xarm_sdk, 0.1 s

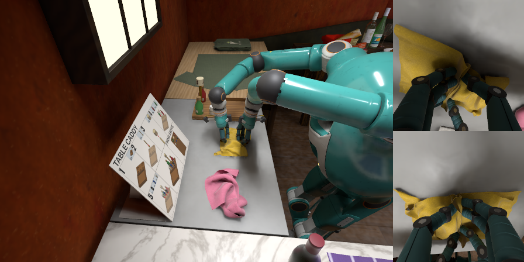R 472 -123 18, -18 0 -98, -8 -100 1, 6, tips 0 -10 146, 12 13 145, -12 13 146. L 394 -120 18, 17 2 -99, -27 96 -3, 6, tips 0 13 145, 12 -11 145, -12 -9 147. Base. Camera 484 718 711, 11 -78 -61, -99 -11 -4
right.set_servo_cartesian([472.0, -123.2, 17.9, 179.3, 10.3, -4.8])
right.set_gripper_position(41)
right.move_thumb(0.0, -10.3, 145.7)
right.move_index(11.5, 12.8, 144.9)
right.move_middle(-11.5, 12.8, 146.4)
left.set_servo_cartesian([393.6, -119.8, 17.7, -178.5, 9.6, -163.8])
left.set_gripper_position(43)
left.move_thumb(0.0, 13.3, 145.3)
left.move_index(11.5, -11.4, 145.3)
left.move_middle(-11.5, -9.1, 147.0)
base.move(0.0, 0.0, 0.0)

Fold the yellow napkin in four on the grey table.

right.set_servo_cartesian([471.6, -125.0, 14.9, 179.5, 10.5, -4.8])
right.set_gripper_position(0)
right.move_thumb(0.0, -5.3, 145.7)
right.move_index(11.5, 11.3, 147.0)
right.move_middle(-11.5, 7.8, 146.4)
left.set_servo_cartesian([393.8, -120.6, 13.8, -178.7, 9.6, -163.9])
left.set_gripper_position(0)
left.move_thumb(0.0, 8.3, 145.3)
left.move_index(11.5, -9.5, 146.3)
left.move_middle(-11.5, -3.1, 146.0)
